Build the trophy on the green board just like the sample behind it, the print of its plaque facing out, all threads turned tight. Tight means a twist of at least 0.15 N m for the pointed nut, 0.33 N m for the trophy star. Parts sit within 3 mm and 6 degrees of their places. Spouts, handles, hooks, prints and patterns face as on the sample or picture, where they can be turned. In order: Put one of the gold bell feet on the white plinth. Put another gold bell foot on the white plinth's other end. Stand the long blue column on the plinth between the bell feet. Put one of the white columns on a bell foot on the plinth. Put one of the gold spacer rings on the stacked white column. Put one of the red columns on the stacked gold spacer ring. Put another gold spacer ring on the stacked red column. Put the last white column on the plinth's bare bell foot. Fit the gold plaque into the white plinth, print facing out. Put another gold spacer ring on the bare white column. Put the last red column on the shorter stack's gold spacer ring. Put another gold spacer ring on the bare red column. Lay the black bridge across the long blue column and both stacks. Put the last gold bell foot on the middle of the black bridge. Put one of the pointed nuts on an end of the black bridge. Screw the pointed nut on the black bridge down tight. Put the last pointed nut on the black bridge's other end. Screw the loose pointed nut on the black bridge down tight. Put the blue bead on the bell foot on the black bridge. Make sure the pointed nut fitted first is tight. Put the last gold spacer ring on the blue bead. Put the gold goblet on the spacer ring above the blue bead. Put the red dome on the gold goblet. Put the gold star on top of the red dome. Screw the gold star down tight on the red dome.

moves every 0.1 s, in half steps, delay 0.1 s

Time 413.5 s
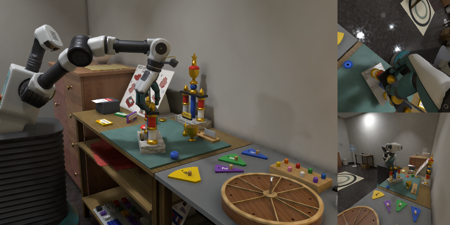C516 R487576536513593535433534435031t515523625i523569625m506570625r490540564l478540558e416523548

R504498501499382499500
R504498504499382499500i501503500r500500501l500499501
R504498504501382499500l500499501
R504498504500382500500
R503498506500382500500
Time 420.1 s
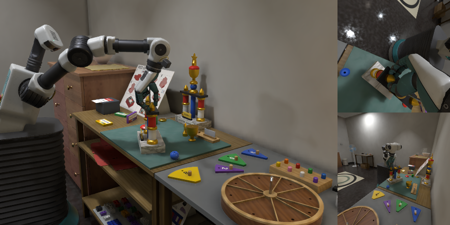C516 R487576537528593524409534475016t513532624i524565625m505562625r490543556l478542551e418525548

Ri499495498
Rt504510497m501495498
Rt502504499i500498499m500498499
Rt500499500i500501500m500501500
Rt500497500i500503500m500503500
R497496497t500495500i500505500m500505500
Rt501493500i500506500m500507500r500499504l500499503
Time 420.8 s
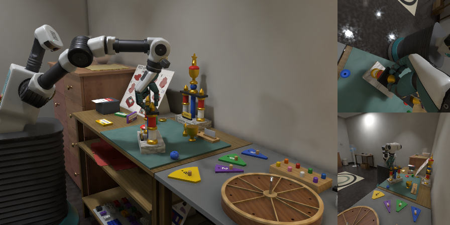C516 R487576536528593524409534476022t513529624i524567625m505565625r490543556l478542551e418525548

Rt501495500i500503501
Ri500502501m501503500r500498507l501498506
R496496502500498500500r500499504
R497498500500478500500t501500500i500502501l500500503
R499498499500452500500r500500502l500500502
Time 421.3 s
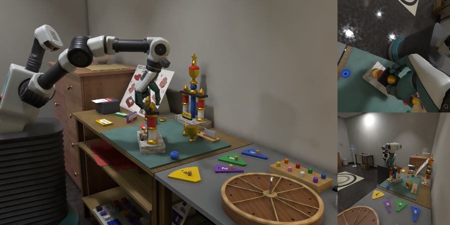C516 R487576536527593525410534471031t514524624i523569625m506570625r490541562l479540557e418525548

R499498499500422500500i501502500r500500502l500500502
R501498499500398500500r500500502l501499502
R504498498500384500500i501503500r500500502
R506498500500382497500
R504498501500382497500
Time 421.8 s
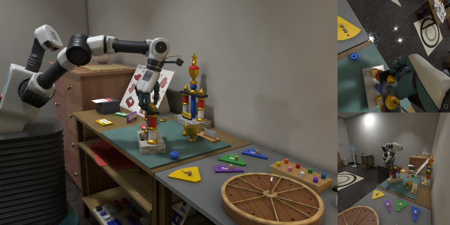C516 R488576536500593537460534415031t515524624i524570625m506570625r490541565l479539559e415522547

R503498503500382500500
R504498504500382500500
R503498506500382500500
R502498507501382499500
R500498508501382499500
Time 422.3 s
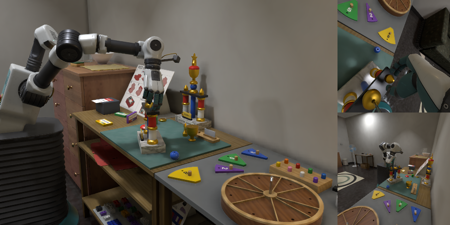C516 R488576536469593520549534420031t515524624i524570625m506570625r490541566l479539559e407519539

R500498508501384499500
R497498509500386500500
R497498506500418500500
Ri500501501
R496498502501492499500
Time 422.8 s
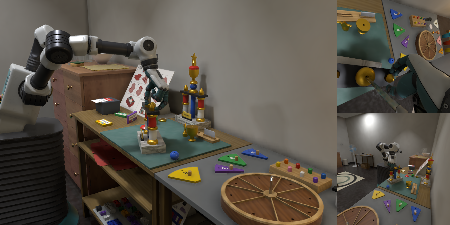C516 R488576536463593493591534476031t515524624i524570625m506570625r490541566l479539559e402520531

hold
hold
R496500504499456501500
R493500507499414501500
R492498509500390500500i501501500
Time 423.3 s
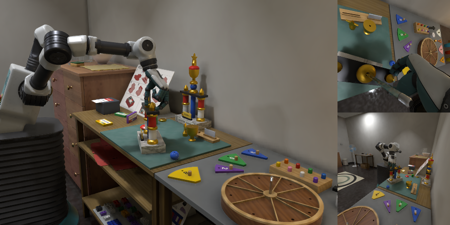C516 R488576536467593483594534501031t515524624i523570626m506570625r490541566l479539559e401521529

R490500507501392501500
R490498505501396501500
R492498503500404500500
R493498502500432500500
Ri500502500
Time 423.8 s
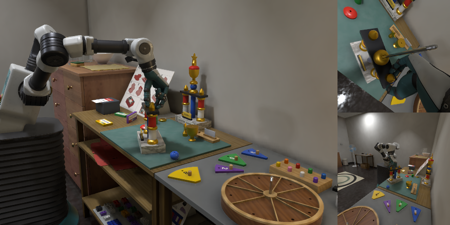C516 R488576537489593465564534569031t515524624i524569626m506570625r490541566l479539559e400522526

hold
R496498502500500500500
hold
Rt500504500i500496500m500495500
hold
Rt500504500i500495500m500495500
Rt500504500i500501500m500495500
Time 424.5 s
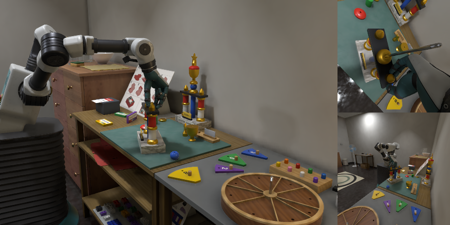C516 R488576537490593464561534571024t515527624i524567625m506566625r490541566l479539559e400522526

Ri500501500m500495500
Rt500503500m500495500
Rt500503500m500500499
Rt500504500m500500499
Rt500503499i500498499m500496498
Rt500507498i499495499m500493498r500500498l500500498
Rr500500497
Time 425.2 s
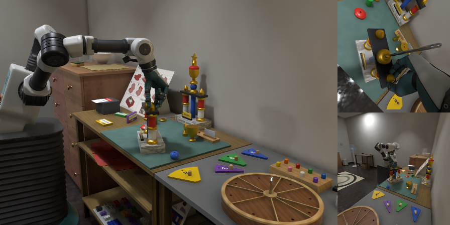C516 R488576537490593464562534571018t515531624i524566625m507563625r490541565l479539559e400522526

Rl501500497
R496496502500508500500i500498499r500500497
R497498500500526500500r500500497l501501497
R499498499500548500500t501507498
R500498497500570500500i500498500m499494498r500500497l500500498
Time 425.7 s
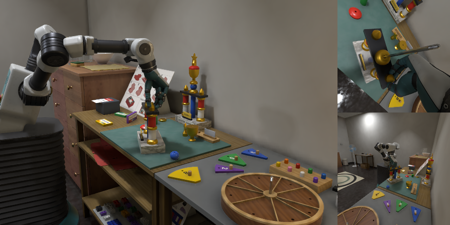C516 R488576537484593467572534560017t515531624i524565625m507562625r490540561l479540555e400522526

R500498497500588500500t501509497l500500498
R500498497499598501500t501508498r500501497l500500498
R500498494500604500500t501509497i499497499l500501498
R498498496500608500500t501510497i499496499m500495498
R498496496500610500500t502511497m500495498r499501499l500501499
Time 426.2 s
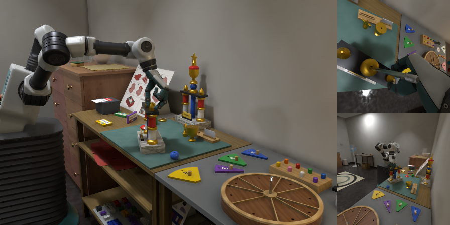C516 R488576536465593489593534490016t515532624i524565625m506561625r490541557l479540552e401521529

R497496494500610500500l500501499
R497496494500608500500r499501499
R497496494500610500500r500501499l500501499
R496496496500610500500
R493496496500610500500
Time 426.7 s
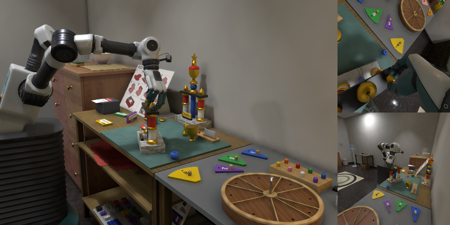C516 R488576536469593521548534419016t514531624i523564625m506561625r490543556l478542551e407519539

R493496496500610500500
R494496497500610500500
R493496499500594500500
R496496499500558500500
hold
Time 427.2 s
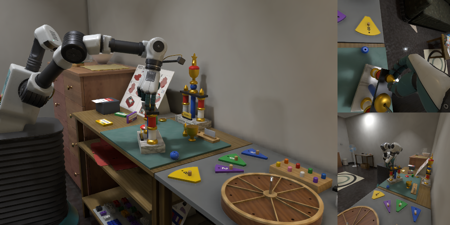C516 R487576536493593536476534409016t513531624i523564625m506561625r490543556l478542551e413521546

hold
Rt504512496
R500496500501502499500
R497496500501532499500
R494496500501572499500
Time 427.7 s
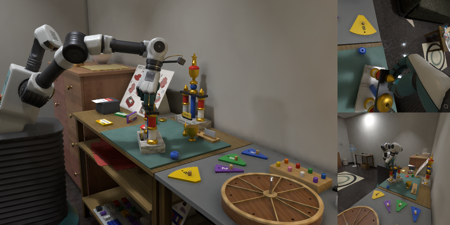C516 R487576536496593537468534411016t513531624i523564625m506561625r490543556l478542551e414521546

R494496500500600500500
R493496502500608500500
R493496502501602499500
R494496500500592497500t505512497
R496496499501564499500
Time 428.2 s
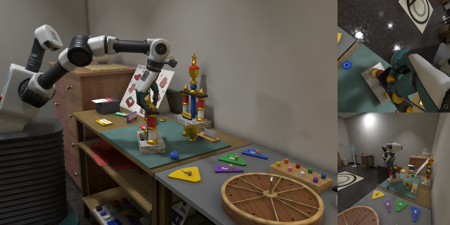C516 R487576537525593527413534463016t513532623i523564625m506561625r490543556l478542551e417524548

R497496500501530499500
R497496497501508499500
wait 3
Rt503507498i500498499m500497499
Rt500501500i500499500m500499500
Rt500498500i500502500m500502500
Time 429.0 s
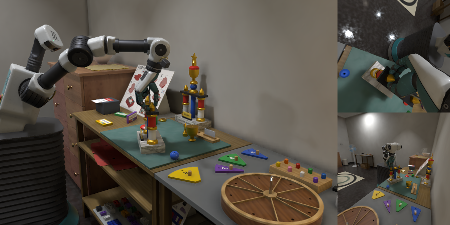C516 R487576537528593524409533475017t514531624i524565625m505562625r490543556l478542551e418525548

Rt500496500i500504500m500504500
Rt501494500i500506500m500508500r500499502l500499501
Rt502494500i500503500m501508499r500497503
Rt501496500i500502501m501505500r500498506l501498505
Rm501501500r500499504l501499503
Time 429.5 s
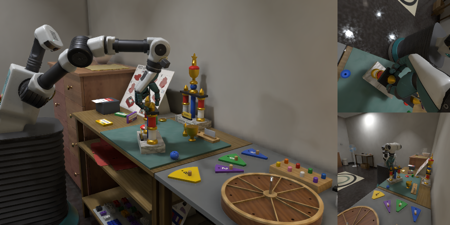C516 R487576536528593524409534476030t515524624i523569625m506571625r490540559l478541553e418525548

R497496503500490500500i500502501r500500503l501499506
R497496500500466500500m500499500r500500502
R499498499500436500500r500500502l500499504
R501498499501408499500r500500502l500500502
R503498497501392499500r500500502
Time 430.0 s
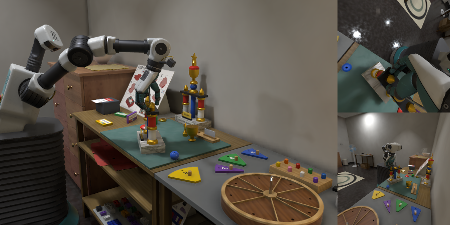C516 R487576536518593533424534444030t515524624i523569625m506570625r490540564l478539559e417524549

R504498498500384500500r500500502
R504498501499382499500i501502500r500500502
R506498503499382499500
R504498504501382499500
R502498504500382500500i501502501
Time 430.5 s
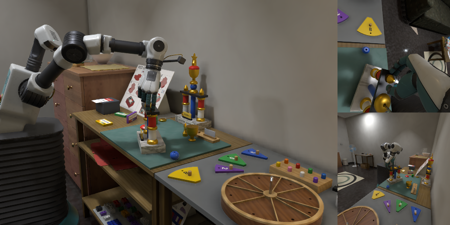C516 R488576536483593533505534406031t515524624i524570625m506570625r490540566l479539559e411520544

R502498507500382500500
R502498507500382500500
R500498508501382499500
R497498509501382499500
R497498509500400500500
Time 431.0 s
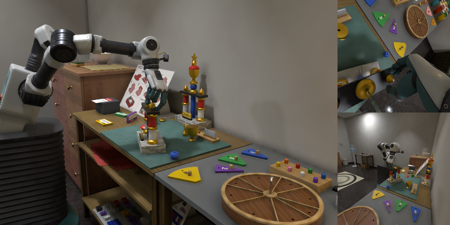C516 R488576536463593503582534454031t515524624i524570626m506570625r490540566l479539559e404519533

R497498506500440500500i500502500
hold
hold
hold
R494498503500458500500
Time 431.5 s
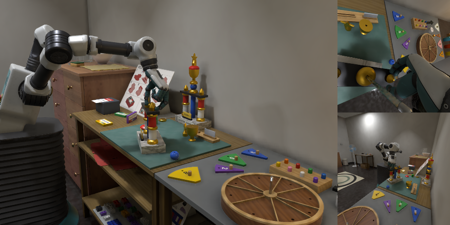C516 R488576537464593493591534477031t515524624i524570625m506570625r490540566l479539559e402520531

R495498506500414500500
R492498506500390500500
R492498506500390500500
R492498506500396500500
R493498504500402500500
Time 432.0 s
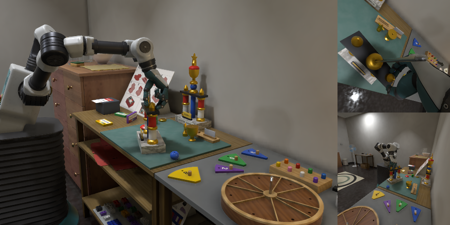C516 R488576537480593469580534549031t515524624i524570625m506570625r490540566l479539559e400522526

R493498502500432500500
R494498500500468500500
Ri500501500
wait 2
Rt500504500i500496500m500495500
hold
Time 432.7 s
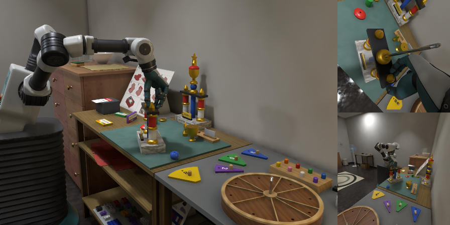C516 R488576537490593464562534571031t515524624i524570625m506570625r490540566l479539559e400522527

R496498502i500496500m500495500
Rt500503500i500495500m500495500
Rt500503500i500501500m500495500
Rm500495500
Rt500503501m500501500
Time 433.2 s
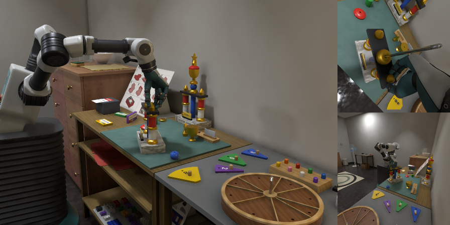C516 R488576537490593464562534571020t515529624i524566626m506563626r490540566l479539559e400522526

Rt500503500
Rt500501500
Rt500503499i500498500m500495499r500500499
Rt500504498i500497499m500493498r500500497l500500498
hold
Rt501506498i500497499r500500497l501500497
Rt501508498m499494498r500500497
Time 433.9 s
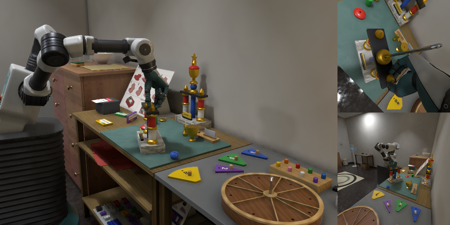C516 R488576537490593464562534571018t515531624i524566625m507562626r490540563l478539558e400522526

R497496500500506500500t501509498i499497500m499493498r500500497l501501498
R497496500500524500500r500500497l500501498
R499498499500548500500r500500497l500500498
R500498497500572500500m500495498l500500498
R500498497500590500500t501510497i500496499m500494497r500501498l500501498
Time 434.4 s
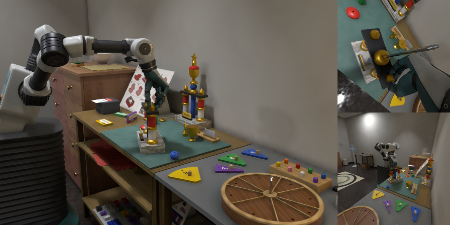C516 R488576537482593468575534556016t515531624i523565625m506560626r490540559l479540554e400522526

R500498497500598500500t501512497r500501498l500501498
R500498497500600500500t501513496i499495498m500493497l500501498
R498496496500600500500r500501499
R498496496500602500500i499496499
R497496494500600500500r499501499
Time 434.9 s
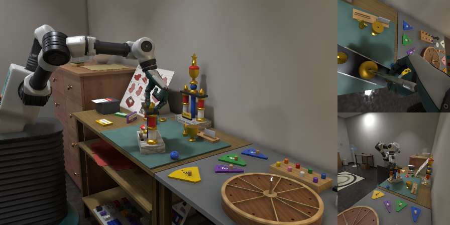C516 R488576536464593491593534483016t515532624i523564624m506560625r490541557l478541551e402520530

R497496494500600500500
R497496494500600500500
R496496496500602500500r500502499
R496496496500602500500
R494496497500602500500
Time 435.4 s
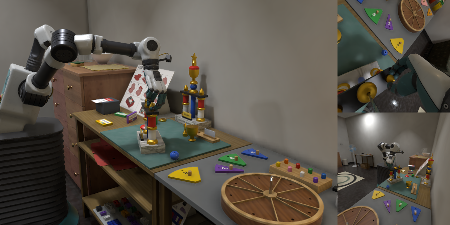C516 R488576536469593521549534420016t514531624i523564625m506560625r490543556l478541551e408519539

R494496497500602500500
R493496499500600500500
R493496499500600500500
R493496499500588500500
R496496499501552499500
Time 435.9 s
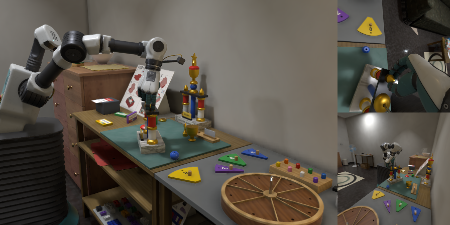C516 R487576536495593536472533410016t513531624i523564625m506561625r490543556l478541551e414521546

hold
hold
hold
R497496500501538499500
R496496502501574499500
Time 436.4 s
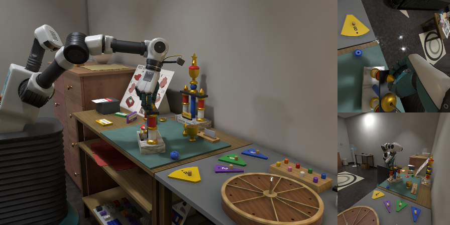C516 R487576536501593537458534416016t513531624i523564625m506561625r490543556l478541551e415522547

R496496502501590499500t504514496
R496496502501580499500
R497496500501552499500
hold
hold
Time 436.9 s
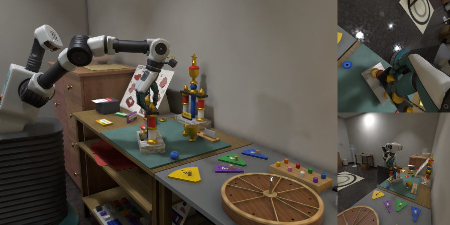C516 R487576537521593530418534453016t513532624i523564625m505561626r490543556l478541551e417524549

hold
R497496497t502506498i500498499m500496498
R497494497501496499500t499500500i500499500m500499500
R498494496501478499500t500498500i500502500m500502500
R500494497501452499500t500496500i500505500m500505500
R501494499500422497500t502495500i500507500m500509499r500499502l500499502
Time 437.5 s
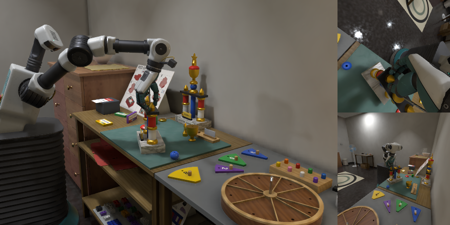C516 R487576536519593532422534447019t512529624i523565625m505563626r490543556l478541551e417524548

R503496500499400499500t502495500i500503500m501509499r500496503l500499504
R503496500500386500500i500501501m501504500r500499505l500499503
R503496503500382500500r500499503l501499505
R503496503500382500500r500501505l501499504
R503498506500382500500m500499500r500499505l501499504
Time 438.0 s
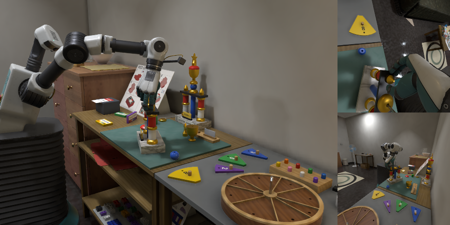C516 R488576536488593535491534406030t514524624i523569625m506571625r490541561l478540556e411520544

R503498506500388500500r500499505
R502498507500394497500r500500502
R497498506496412493500r500500501
R495500506492426485500
R493500504492434479500i501502500
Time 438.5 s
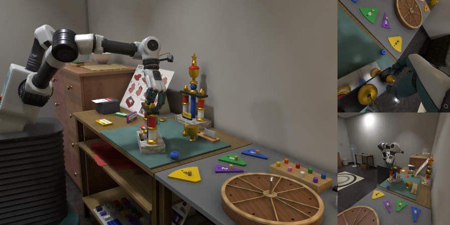C516 R488576536468594511567531432030t514524624i523569625m506570625r490540566l479539559e403519533

R492502506494434478500
R492502503496436477500
R492502503499436477500
R493502502501440479500
R492502500504444481500
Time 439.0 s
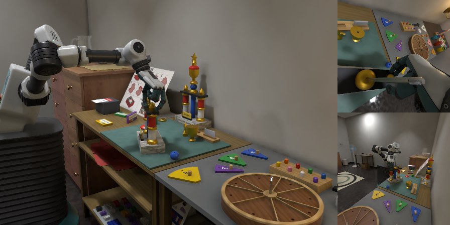C516 R487577536485599494597513478031t514524624i524570625m506570625r490540566l479539559e395538510

R493500502502458486500
R496498502501478493500i500499500
hold
R496496502i499499500
hold
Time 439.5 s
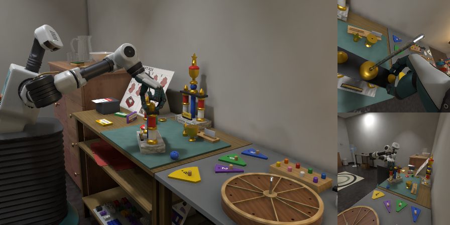C516 R487578537495600492600505502031t514524624i524570625m506570625r490540566l479539559e396555504

hold
hold
hold
R497498500t501504500i500495500m500495500
R497500497
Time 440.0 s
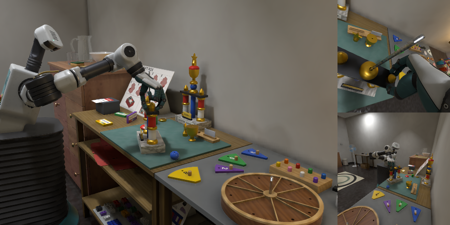C516 R487578536495600493600505502029t515525624i523568625m506569625r490540566l479539559e396555504

Ri500495500m500495500
Rt500503501i500495500m500495500
Ri500499500m500495500
R496500502500502500500t500503500m500495500
R496500502500512500500t500500499m500495500
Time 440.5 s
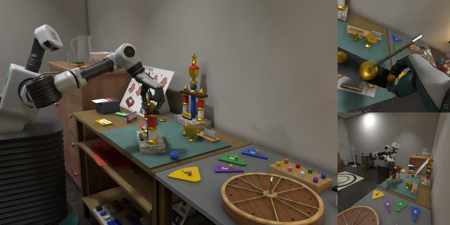C516 R487578536495600493600505502019t515529625i524565626m506561626r490540566l479539559e397556504

R497500500501526501500t500507498i500496499m500497499
R497500500501534501500t502518495i499491498m500493496r500500498l500500498
R496500502503536500500t504529489i498486495m499488493r500500497
R497500500503536500500t505531488i497485495m499486493l501500497
R496500499503536500500i497485495m499486493r500500497
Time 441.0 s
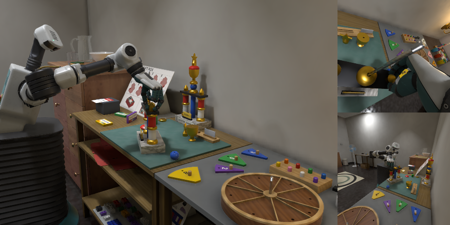C516 R487578536494600497597505477015t512531624i524562625m506560625r490540563l479539557e396548506

R496498499501536499500r500500497l501501498
R496498499501536499500t509530487l501500498
R496498499503536500500r500500497l500500498
R496498499503534500500
R497498500500522500500t511529488r500501497l500500498
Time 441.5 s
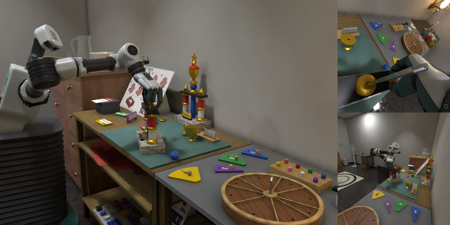C516 R487578536495600500586505449012t510533623i524562625m506558624r490540559l479539554e395539510

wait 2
Rt513529488i497485495r499501499l500501499
hold
R499498501501506501500
R499498501503518500500t514530487i497485494r500501499l500501499
R499498504503526500500
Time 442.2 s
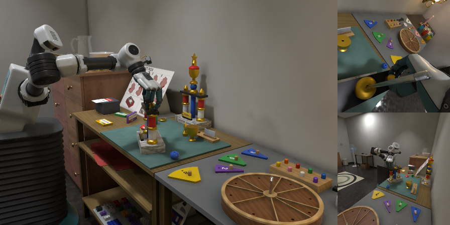C516 R487578536495600501583505444012t510532623i524562625m506558624r490541557l478540552e396536512

R499498504501530499500
R499498504501530499500
R497498503501530499500t517530487r500501499l500501500
R499498501503524500500
R500498503501514501500
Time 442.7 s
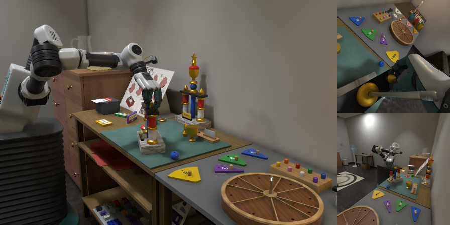C516 R487578536497600503568504426011t509533623i524561625m506558624r490543556l478542551e397529517

Rt519530487
R497498503500502500500
R497498503
Rt521530486i496484494
Rt515523492i497488496m500491496
